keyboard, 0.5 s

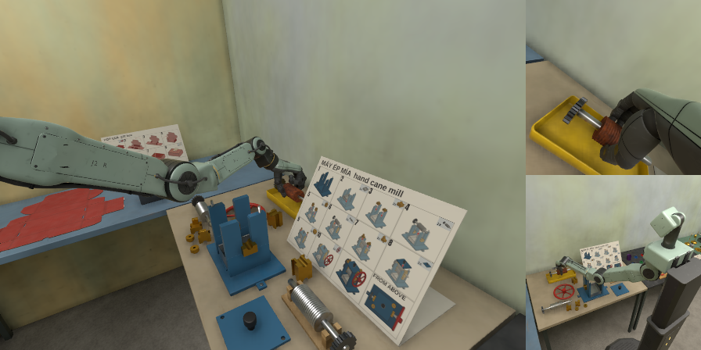R 66 483 977, 11 99 5, 89 -12 45, 43, tips 19 23 149, 30 85 150, 8 85 150, -13 51 68. Base. Camera 553, -4 38 92, 99 10 0

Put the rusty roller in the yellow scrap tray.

> f32 x15
